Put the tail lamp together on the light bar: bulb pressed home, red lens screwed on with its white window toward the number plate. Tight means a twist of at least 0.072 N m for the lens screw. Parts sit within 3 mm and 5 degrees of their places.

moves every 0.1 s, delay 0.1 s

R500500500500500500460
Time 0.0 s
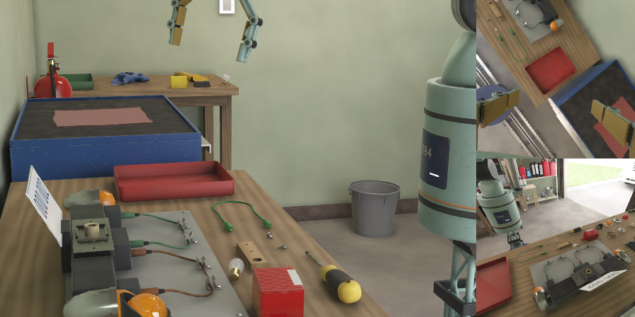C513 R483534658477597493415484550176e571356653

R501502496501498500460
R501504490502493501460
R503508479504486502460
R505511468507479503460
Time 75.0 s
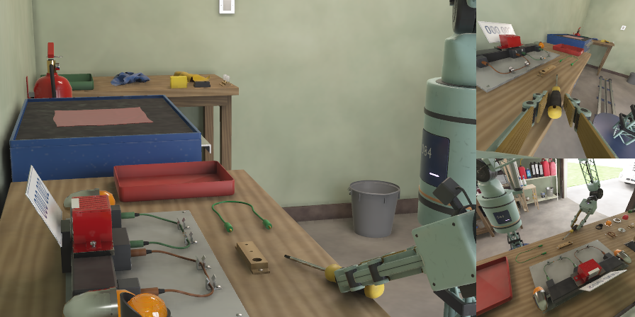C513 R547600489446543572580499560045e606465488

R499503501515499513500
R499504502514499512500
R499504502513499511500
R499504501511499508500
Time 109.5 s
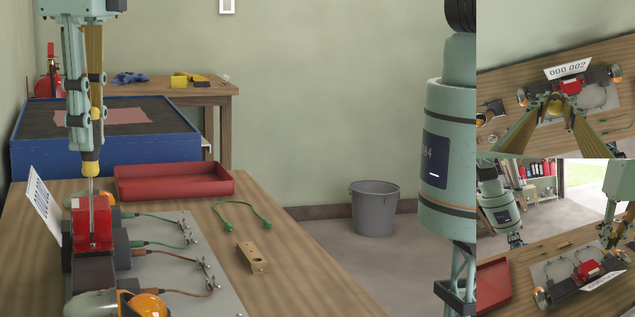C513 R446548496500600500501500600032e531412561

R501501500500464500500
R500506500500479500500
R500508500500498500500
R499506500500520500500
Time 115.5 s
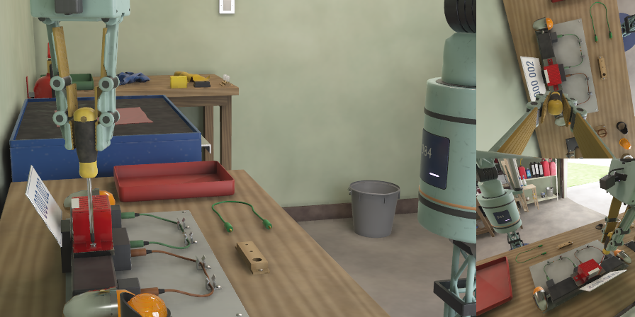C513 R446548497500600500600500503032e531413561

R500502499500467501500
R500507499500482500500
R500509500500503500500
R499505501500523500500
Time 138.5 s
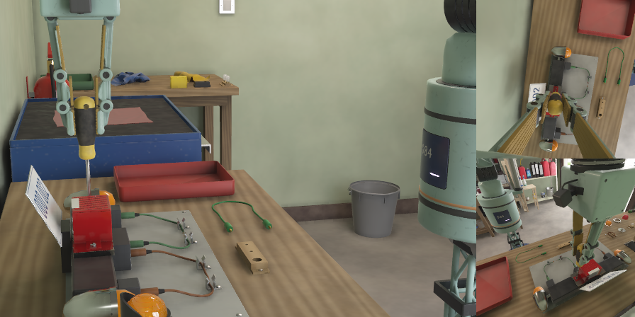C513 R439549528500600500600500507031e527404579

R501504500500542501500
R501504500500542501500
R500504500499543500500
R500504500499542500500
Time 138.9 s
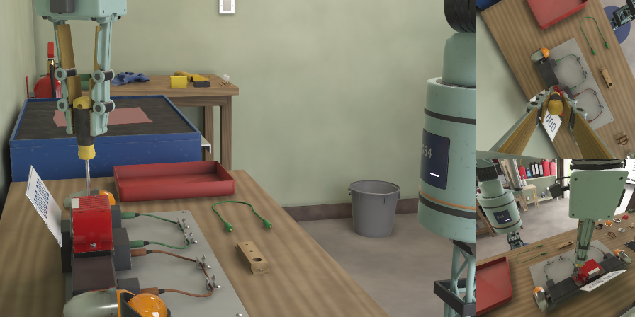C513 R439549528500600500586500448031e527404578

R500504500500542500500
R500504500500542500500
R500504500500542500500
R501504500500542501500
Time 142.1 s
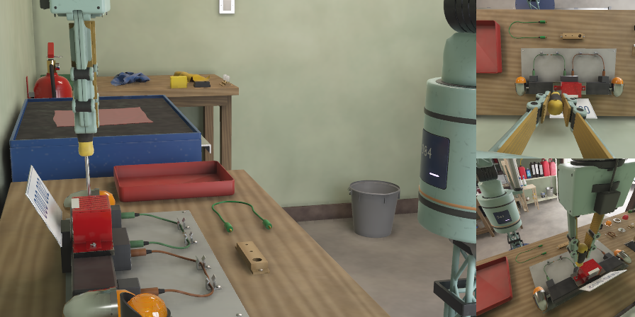C513 R439548528500600500525500403031e528403579

R500500500500459500500
R500500500500459500500
R499499500500459500500
R499499500500459500500
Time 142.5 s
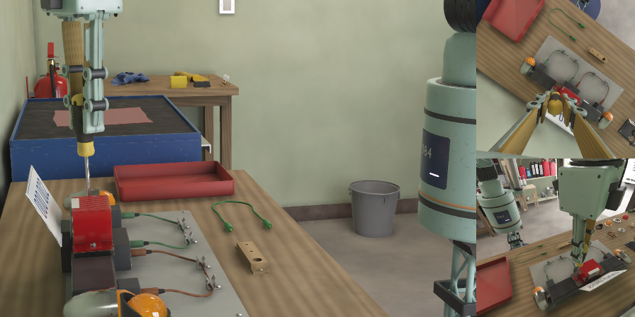C513 R439547528500600500576500435031e527403579

R500500500500459500500
R500500500500459500500
R499500500500459500500
R499500500500459500500
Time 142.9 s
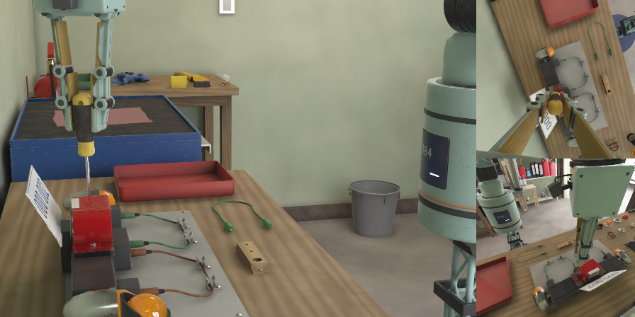C513 R439547528500600500600500490031e527403579

R500500500500459500500
R500499500500459501500
R500500500500458501500
R500500499500459500500
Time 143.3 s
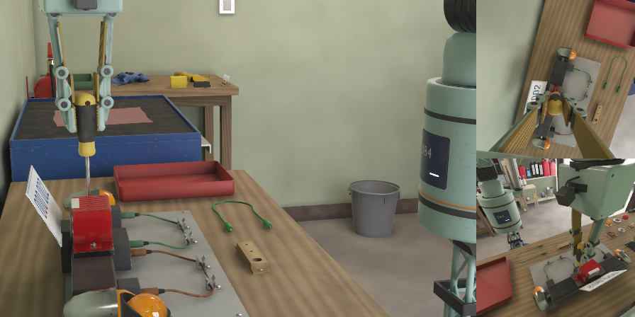C513 R439547528499600500587501549031e528403579

R499500499500459500500
R500500499500459500500
R500500500500459500500
R500500500500459500500
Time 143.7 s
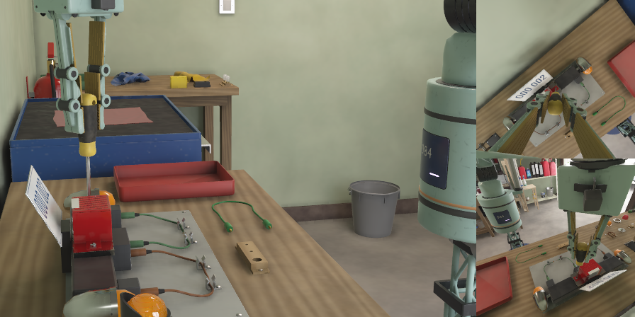C513 R439548528500600500543501590031e527403579

R500499500500459500500
R501499499500459500500
R500501499500464500500
R500506500500479500500
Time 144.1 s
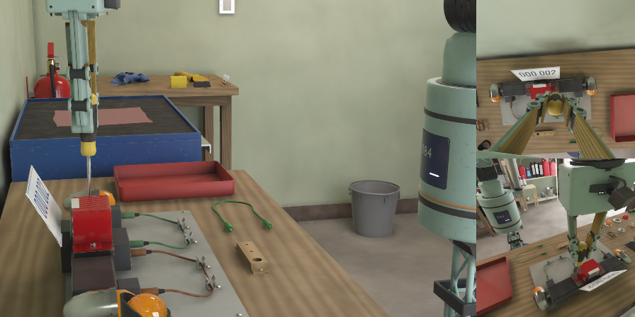C513 R439548527500600500486500599031e527404579

R500509500500498500500
R500506500500520500500
R500504500500535500500
R500504501500541500500
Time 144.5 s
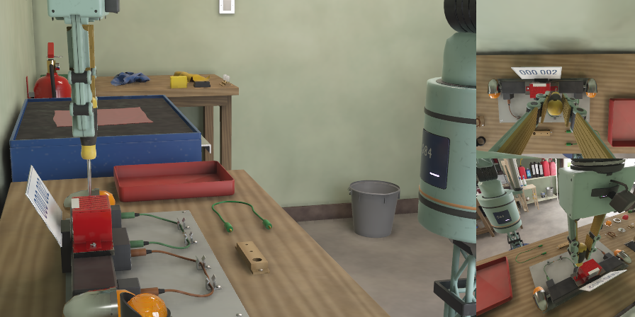C513 R439549527500600500506500600031e527404578

R500504501500542500500
R500504501500542500500
R500504500500542500500
R500504501500542500500
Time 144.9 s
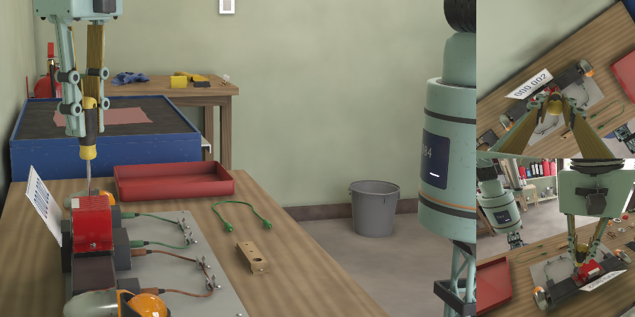C513 R439549528500600500562500578031e527404579

R500504501500543500500
R500504500500543500500
R501504500500542500500
R501504500500542501500
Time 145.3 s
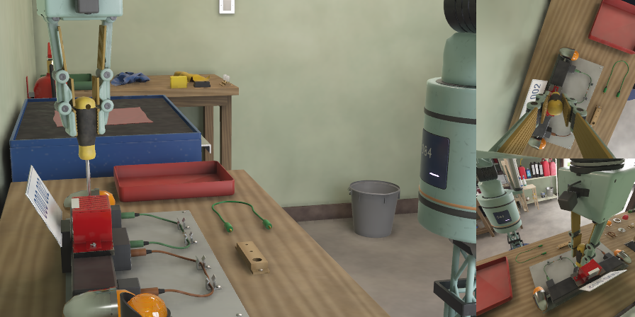C513 R439549528500600500596500528031e527404578

R501504501500542500500
R500504500500542500500
R500504500500542500500
R500504500500542500500
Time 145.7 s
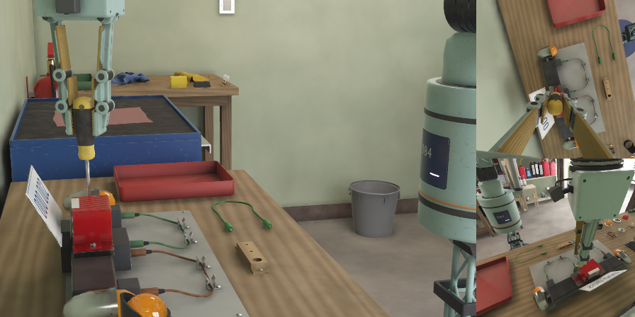C513 R439549528500600500595500468031e527404578

R501504500500543500500
R500504500500542500500
R501504500500542500500
R501504500500542500500
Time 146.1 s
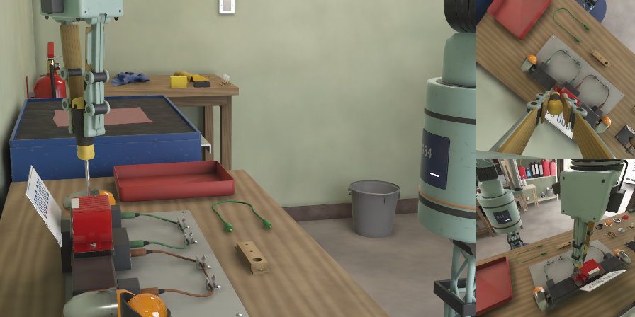C513 R439549528500600501559500419031e527404578

R501504500500543500500
R500504500500542500500
R500504500500542500500
R500505500500542500500
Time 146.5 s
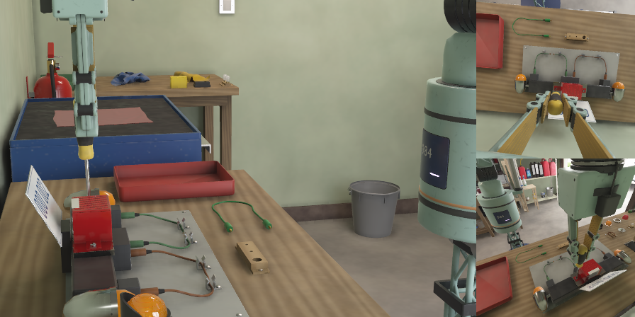C513 R439549528500600500502500400031e527404578

R500505500500542500500
R500505500500543500500
R500505500500543500500
R500505500500542500500
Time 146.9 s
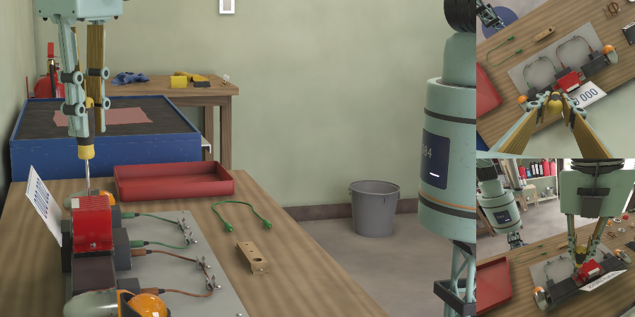C513 R439549528500600500444500417031e527404578

R500505499500542500500
R500505499500542500500
R500505500500542500500
R499505500500535500500
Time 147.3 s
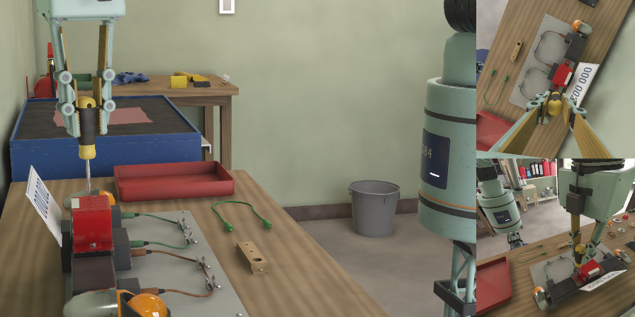C513 R439549527500600500407500464031e527404578

R500505500499519500500
hold
hold
R500505500500501500500
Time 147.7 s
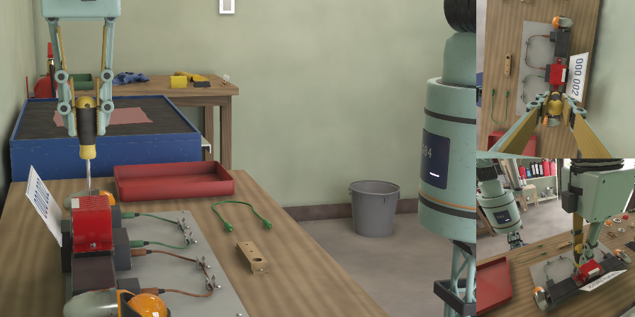C513 R439549527500600500402500479031e527404578

hold
hold
R500500500
R500496500500497500500
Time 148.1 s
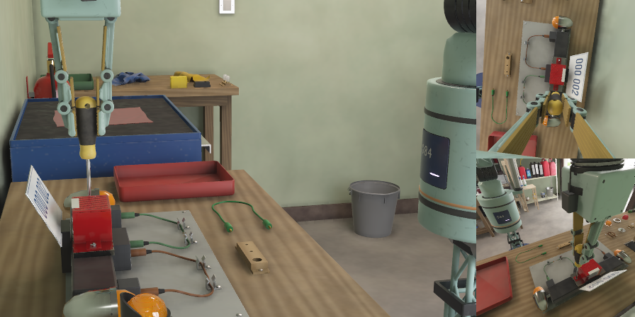C513 R439549527500600500402500480031e527404578

R500495500500483500500
R500496500500468500500
R500499500500460500500
R500500500500459500500
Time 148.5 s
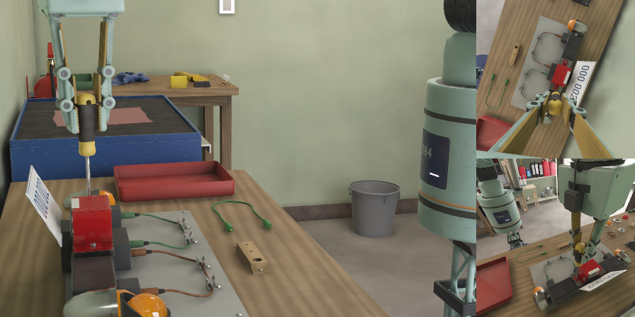C513 R439548527501600500418500443031e527404579

R500500501500460500500
R500500501500459500500
R500500501500459500500
R500499500500459500500
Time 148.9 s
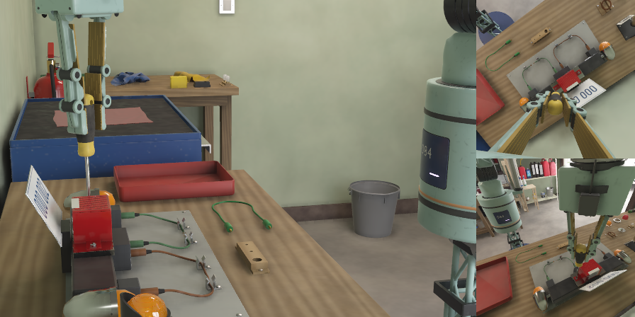C513 R439548528501600500465500406031e527404579

R500500500500459500500
R500500500501459500500
R500500501500459501500
R500500501500459501500
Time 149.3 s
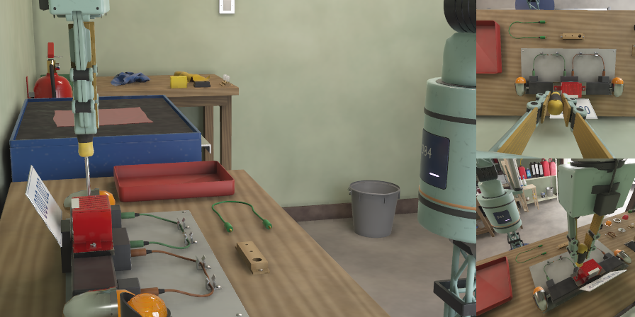C513 R439548528500600500525500403031e527403579

R500499501500459500500
R499499500500459500500
R499500500500459500500
R499500500500459500500
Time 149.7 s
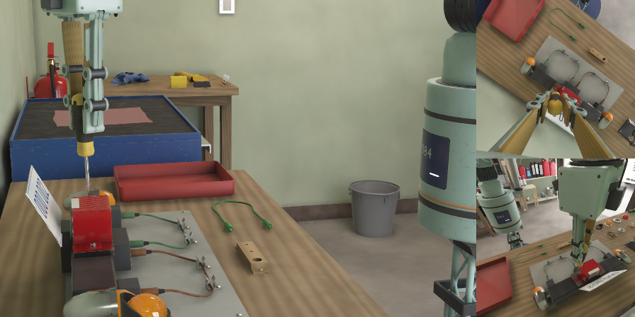C513 R439548528500600500576500435031e527403579

R500500500500459500500
R500500500501459500500
R500500500500459500500
R499500499500459500500
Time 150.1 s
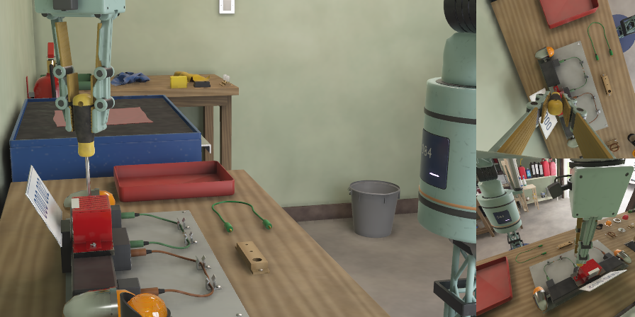C513 R439548528500600500600500490031e527403579

R499500500500459500500
R500500500500459500500
R500500500500459500500
R500499499500459500500
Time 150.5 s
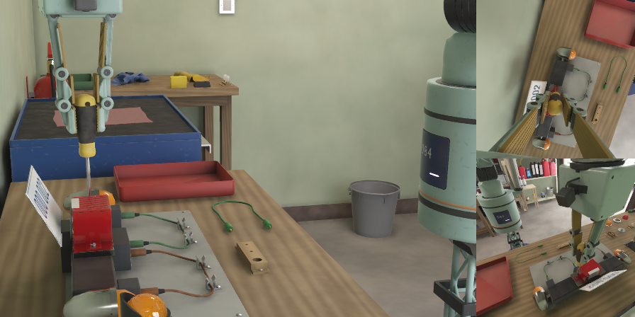C513 R439548528500600500587500549031e527404579

R499499499500459500500
R500500499500459500500
R500500500500458500500
R500500500500459500500
